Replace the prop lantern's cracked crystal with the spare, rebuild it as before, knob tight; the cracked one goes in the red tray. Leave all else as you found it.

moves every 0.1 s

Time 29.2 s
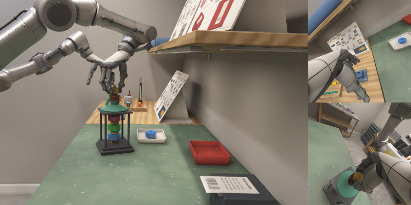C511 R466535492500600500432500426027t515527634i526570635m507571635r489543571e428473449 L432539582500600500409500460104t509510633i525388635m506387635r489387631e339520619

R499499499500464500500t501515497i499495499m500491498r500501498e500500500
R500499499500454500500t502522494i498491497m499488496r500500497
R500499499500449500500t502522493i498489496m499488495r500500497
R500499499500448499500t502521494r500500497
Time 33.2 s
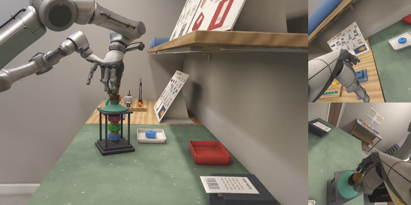C511 R466535492500600499467500406038t514523634i526578635m506578636r489544571e428472446 L432539582500600500409500460104t509510633i525388635m506387635r489387631e339520619

R499499499500540500500e499504515
R499499499501529500500t500501500i500499500m501498500
R499500498501516501500t501504500i500495500m501494500
R499500498501506501500
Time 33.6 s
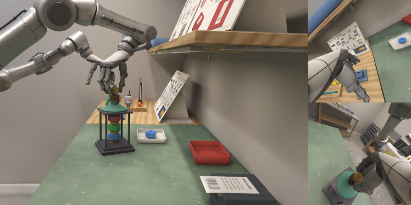C511 R465535492500600499429500430035t514524634i526577635m507576636r489544571e428473449 L432539582500600500409500460104t509510633i525388635m506387635r489387631e339520619

Rt501504500i500495500m500494500
R499499499t501504500i500495500m500494499
Rt500499500i500495500m500494500
Ri500495500m500499500
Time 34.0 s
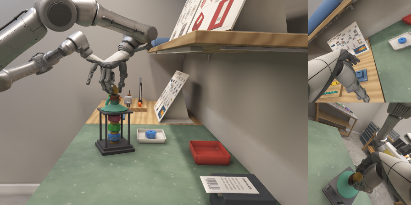C511 R465535492500600500428500431027t515527634i526571635m507570636r489544571e428473448 L432539583500600500409500460104t509510633i525388635m506387635r489387631e339520619

R499499498500499500500t500505499i500498499m499497499
R500499499500490500500t501515497i499495498m499494497r500500498
R500500499500479500500t502522495i498492497m499491496r500500497
R499499499500466500500t501516496i499493498m500492497r500500497e499499500
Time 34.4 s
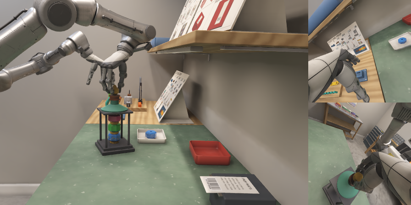C511 R466535492499600500439499420024t515529634i526570635m506569635r489544569e427473449 L432539583500600500409500460104t509510633i525388635m506387635r489387631e339520619

R499499498500457499500t501515496i499492498r500500497
R500499498500452499500t501517495i499490497m500491496r500500497
R499498499500451499500t501519495m500490496r500500497
R500499499500451500500t501522494i498489497m500489496r500500497
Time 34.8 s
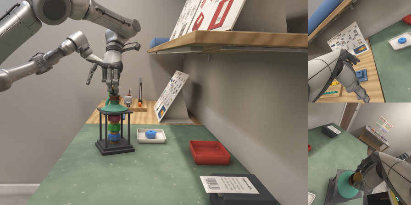C511 R466535492500600500504500400023t515529634i526569635m507569635r489544566e424467444 L432539583500600500409500460104t509510633i525388635m506387635r489387631e339520619

R500499499500452500500t501522494r500501497e489485478
R500498499500452499500t501522494r500501497
R499499499500452499500t501522494r500501497
R499499499500452500500t501522493r500501498e498495460
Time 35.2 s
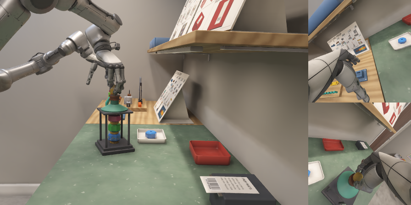C511 R466535492500600499569499428023t515529634i526569635m507569635r489545562e420461431 L432539582500600500408500460104t509510633i525388635m506387635r489387631e339520619

R500499499501452500500t501522493
R499499499501452500500t501522493r500501499
R499499499501452500500t500521493e508511449
R499499499501452500500t500521493
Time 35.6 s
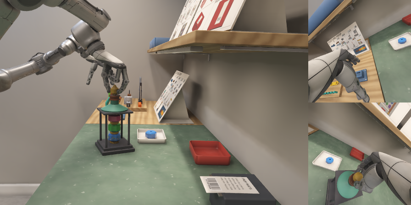C511 R466535492500600499600499492023t515529634i526569635m507569635r489546560e422463411 L432539582500600500408500460104t509510633i525388635m506387635r489387631e339520619

R499499499501453500500t500521493
R499499498501462500500t500521493
R499498498501474501500t500516496i499492498m500491497e508518476
R499498499501487501500t500506499i500497499m500497499
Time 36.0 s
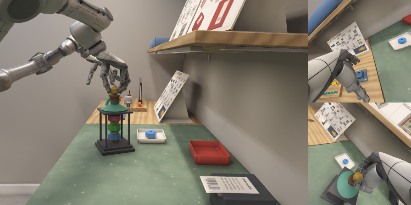C511 R466535492501600500588499547023t515529634i526569635m507569636r489546560e427472395 L432539582500600500409500460104t509510633i525388635m506387635r489387631e339520619

R499499499501495501500t500499500i500501500m500501500
hold
R499499499500502501500i499501500m500501500
R499499499500511500500t500499500
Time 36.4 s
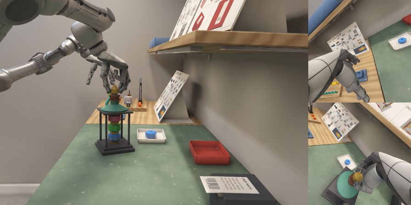C511 R466535492500600500587500550027t515527634i526571636m507571636r489546560e427473393 L432539582500600500409500460104t509510633i525388635m506387635r489387631e339520619

R499499499500522500500t500497500i500503500m500503500
R498499500500536500500t499494500i500507500m500508500r500499503
R499499500499547500500t499495500i500507500m500507499r500498506e488474552
R499499500499552500500t500498500i500504500r500497507
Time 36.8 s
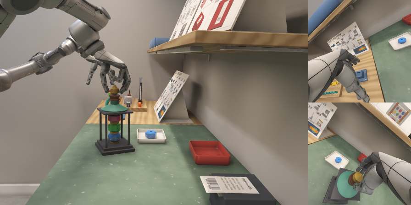C511 R466535492500600501599500513036t514523634i526576636m507576636r489546562e423465406 L432539582500600500409500460104t509510633i525388635m506387635r489387631e339520619

R499499500499553500500t500501500r500498507
R499500499499554500500r500499505e496493560
R499500499499554500500
R499499499499553500500
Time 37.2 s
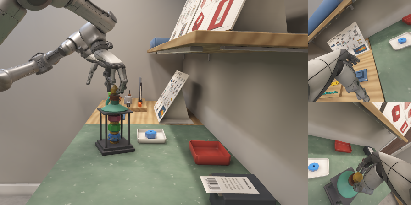C511 R466535492500600501573501432039t514523634i526578636m507578635r489543570e420461429 L432539582500600500409500460104t509510633i525388635m506387635r489387631e339520619

R499500498499553500500r500500501e507514545
R499500498499553500500
R499500499499551501500
R499500499500541501500
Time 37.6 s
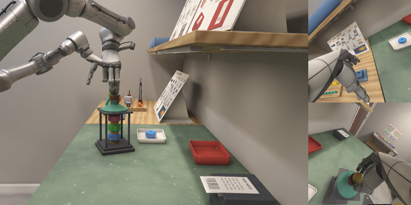C511 R466535492500600500504500400039t514523634i526578636m507578635r489543571e424467444 L432539583500600500409500460104t509510633i525388635m506387635r489387631e339520619

R499500498500529501500t500501500i500498500m500499500e509513513
R498499498500516500500t501504500i500494500m500496500
R498499499500506500500
Rt501504500i500494500m500496500
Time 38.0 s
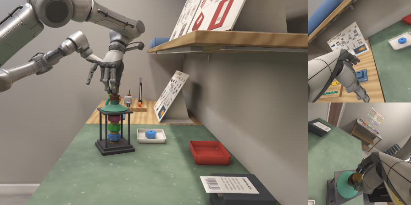C511 R465535492500600500476500403032t515526634i526573636m507575635r489543571e425470447 L432539582500600500409500460104t509510633i525388635m506387635r489387631e339520619

Rt501503500i500494500m500496500
Rt500499500i500494500m500496500
R499500498500500500500i500499499m500496500
R499500498500498500500m500496500
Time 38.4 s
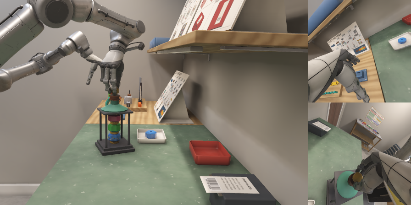C511 R465535492500600500476500403028t514526634i526570636m507571635r489543571e425470447 L432539582500600500409500460104t509510633i525388635m506387635r489387631e339520619

R500500499500489500500m500496500
R500499499500478500500m500498500
R499499499500464500500t501507499i499497500m500497499r500501499
R500499499500453500500t501515497i499493499m500494497r500500497e489484481
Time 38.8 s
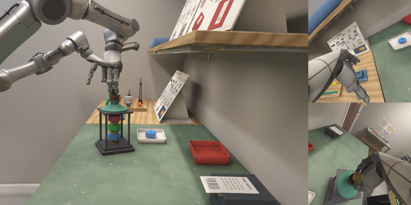C511 R465535492499600499508500400027t515527634i526571635m507569635r489543571e423467444 L432539582500600500408500460104t509510633i525388635m506387635r489387631e339520619

R500498499500448499500t502523494i498489497m499490496
R500498499501447499500t502521494i498489497r500500497
R500498499501447500500t502522494i498487497m500489496r500500497e495491459
R500498498500448500500t501521494i498487496r500500497
